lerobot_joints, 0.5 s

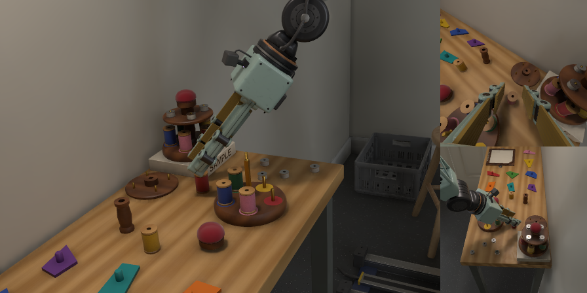R joints 41 58 102 -150 22 -16, 736 -695 77, 35 -55 -76, -84 -54 0, 48. Torso joints 160. Camera 1490 -179 487, -78 -48 -39, -49 87 -9
{"j1.pos": 40.9, "j2.pos": 57.5, "j3.pos": 102.2, "j4.pos": -149.9, "j5.pos": 21.9, "j6.pos": -15.6, "grip.pos": 27, "t1.pos": 159.8}

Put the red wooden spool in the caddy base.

{"j1.pos": 40.9, "j2.pos": 58.9, "j3.pos": 101.8, "j4.pos": -150.9, "j5.pos": 22.8, "j6.pos": -14.5, "grip.pos": 27, "t1.pos": 159.8}
